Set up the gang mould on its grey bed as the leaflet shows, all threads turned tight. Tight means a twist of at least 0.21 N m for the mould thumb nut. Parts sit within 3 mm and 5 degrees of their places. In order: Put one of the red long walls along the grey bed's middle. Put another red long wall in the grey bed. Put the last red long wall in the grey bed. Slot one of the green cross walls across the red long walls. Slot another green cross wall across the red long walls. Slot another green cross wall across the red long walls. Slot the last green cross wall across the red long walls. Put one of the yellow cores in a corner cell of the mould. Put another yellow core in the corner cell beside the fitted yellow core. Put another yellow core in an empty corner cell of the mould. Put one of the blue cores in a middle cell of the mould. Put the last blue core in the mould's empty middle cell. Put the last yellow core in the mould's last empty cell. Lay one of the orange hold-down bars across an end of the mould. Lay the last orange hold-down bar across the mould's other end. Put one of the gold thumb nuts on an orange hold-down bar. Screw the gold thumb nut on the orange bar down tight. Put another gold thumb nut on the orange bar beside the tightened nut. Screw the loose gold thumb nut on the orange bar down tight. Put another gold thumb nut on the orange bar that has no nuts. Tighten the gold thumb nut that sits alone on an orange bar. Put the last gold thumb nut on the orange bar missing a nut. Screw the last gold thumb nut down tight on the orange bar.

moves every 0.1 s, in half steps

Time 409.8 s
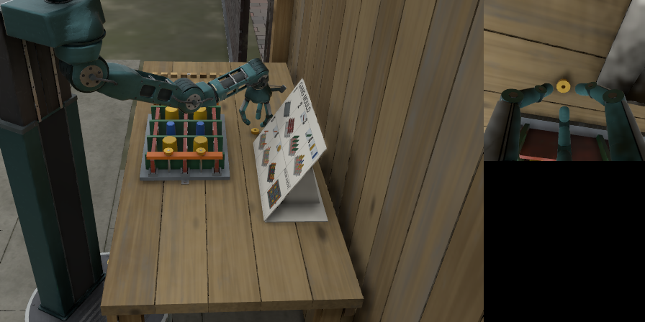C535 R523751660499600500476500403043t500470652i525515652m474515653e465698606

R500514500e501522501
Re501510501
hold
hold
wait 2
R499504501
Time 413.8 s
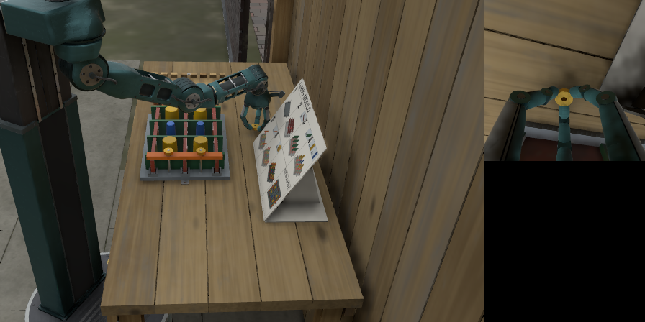C535 R523755660500600500477500403023t500481651i516509651m482510652e464698606

R500446500e500458500
R500448500t500517492i478488487m525486485e500460500
R499456499t500518490i476487485m526485483e500460500
R499458499t500520490i475487484m527484482e500458500
R500458500t500521489i474486483m528483481e500456500
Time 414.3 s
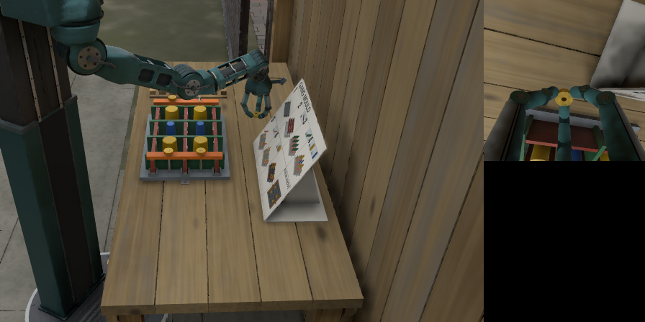C535 R523742660500600500477500403022t500481651i516509651m483510652e464686606

R500458500i473486481m530483479e500458500
R500458500e500460500
R499460499i473486482e500460500
R500458500e500458500
R500460500i473486482e500458500
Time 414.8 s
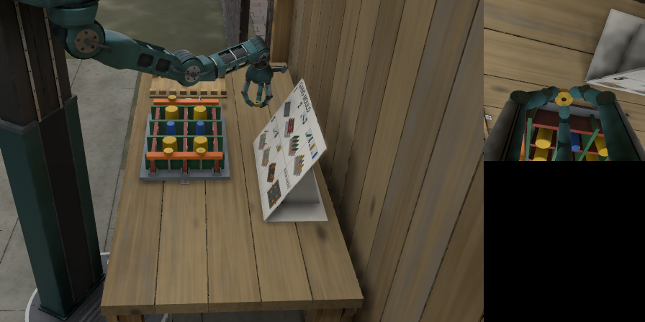C535 R523730660500600500477500403022t500481651i516509651m482510652e464675606

R500458500i473486482e500458500
R499458499i473486482e500458500
R500458500i473486482e500458500
R500460500i473487482e500460500
R500462500i473487482e500460500
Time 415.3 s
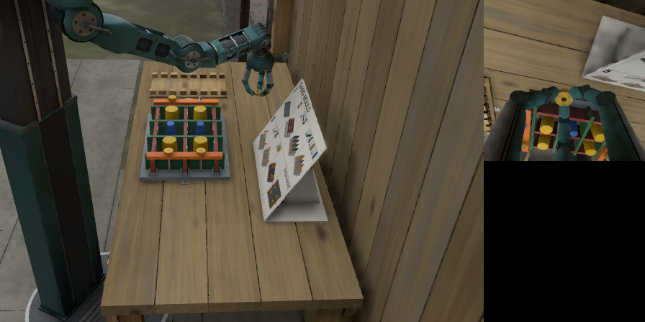C535 R523719660500600500477500403022t500481651i516509651m482510652e464664606

R499468499i473487482e500460500
R499478499i473487482e500468500
Ri473487483
R500498500i473487483
Ri473487483
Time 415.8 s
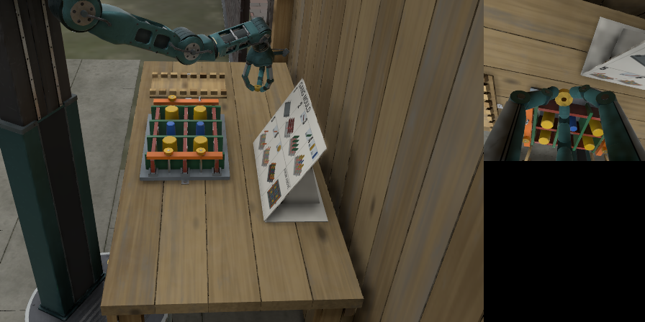C535 R523716660500600500477500403022t500481651i516509651m482510652e464658606

Ri473487483m530482479
Ri473487483
R499498501i473487483
R483502509499490501500i473487483
R464508519497478500500i473487483m530482479
R438514533497464500500i473487483m530482479
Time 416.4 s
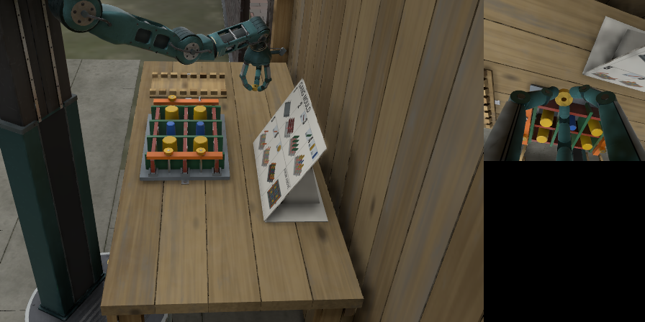C535 R519716662500600499485499401022t500481651i516509651m483510652e463658607

R414520541496450502500i473487483m530482479
R397524545496440502500i473488483
R388526546497434500500i473488483
R382528544499430501500t499521489i473488483
R383528540503428503500t499521489i473488483
